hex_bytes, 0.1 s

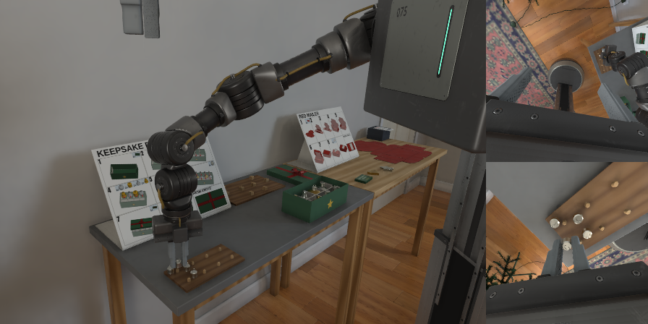R -145 490 708, -1 100 0, 94 1 35, 16. L -126 -27 458, -1 100 0, -8 0 100, 110. Base. Camera 546, 1 31 95, 100 -3 0

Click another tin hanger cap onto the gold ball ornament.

84F8CC75F7F88027C0FF3800800800800800800000800800800
